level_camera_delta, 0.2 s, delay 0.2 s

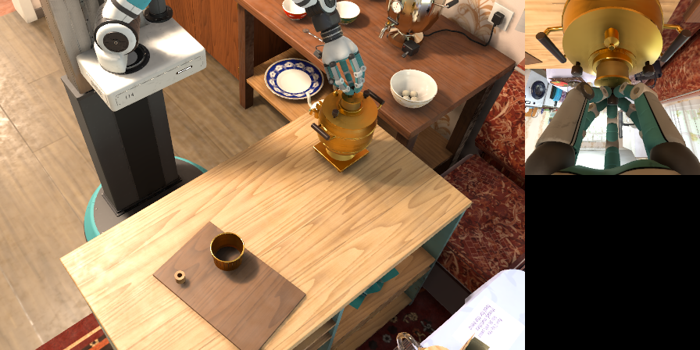R 280 1085 1140, 41 74 -53, 83 -54 -11, 16, tips 0 -16 147, 16 -5 147, 8 13 147, -10 13 147, -14 -4 147. Base. Camera 1373, 2 80 60, 100 -2 0

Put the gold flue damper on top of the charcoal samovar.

R500499500500500500504t500496499i503498499m502502499r499502499l496498499 B500500500
